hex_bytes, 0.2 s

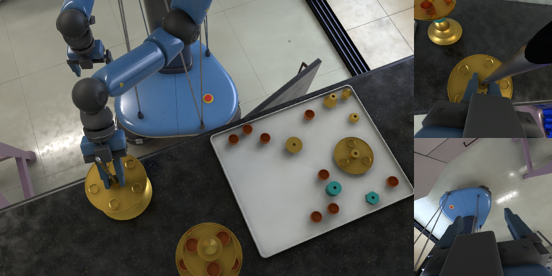R -344 1062 646, 0 100 0, -100 0 -8, 94. L -221 924 254, 12 76 -64, -98 0 -19, 24. Base. Camera 1062, 0 93 37, 100 0 0

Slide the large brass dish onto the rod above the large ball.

8008008008008008000008008008007F87FF7F8954800800800
